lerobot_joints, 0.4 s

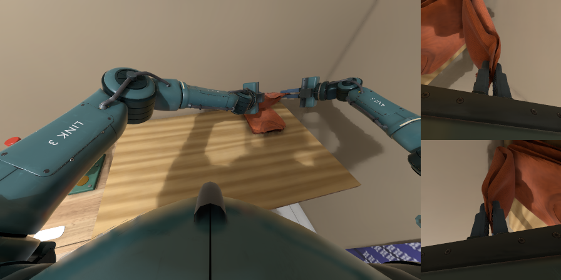R joints 67 51 -65 56 -48 49 -143, 674 -328 943, 61 66 -44, -49 -11 -86, 8. L joints 92 -11 -116 58 20 -27 -151, 647 -206 950, 76 -55 -35, 48 11 87, 8. Torso joints 352. Base. Head 0 49. Camera 108 0 1277, 66 0 -75, 0 -100 0
{"right_j1.pos": 66.8, "right_j2.pos": 50.8, "right_j3.pos": -64.8, "right_j4.pos": 55.9, "right_j5.pos": -48.5, "right_j6.pos": 49.0, "right_j7.pos": -142.5, "right_grip.pos": 7, "left_j1.pos": 91.6, "left_j2.pos": -10.6, "left_j3.pos": -116.3, "left_j4.pos": 57.7, "left_j5.pos": 19.9, "left_j6.pos": -27.3, "left_j7.pos": -151.4, "left_grip.pos": 7, "t1.pos": 351.8, "forward.pos": 0.0, "left.pos": 0.0, "turn_left.pos": 0.0, "pan.pos": 0.0, "tilt.pos": 48.7}

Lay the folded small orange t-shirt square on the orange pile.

{"right_j1.pos": 64.1, "right_j2.pos": 53.5, "right_j3.pos": -64.8, "right_j4.pos": 60.3, "right_j5.pos": -48.3, "right_j6.pos": 47.1, "right_j7.pos": -142.1, "right_grip.pos": 7, "left_j1.pos": 89.2, "left_j2.pos": -10.1, "left_j3.pos": -115.4, "left_j4.pos": 61.0, "left_j5.pos": 15.9, "left_j6.pos": -30.4, "left_j7.pos": -148.9, "left_grip.pos": 6, "t1.pos": 351.8, "forward.pos": -0.1, "left.pos": 0.0, "turn_left.pos": 0.0, "pan.pos": 0.0, "tilt.pos": 48.7}
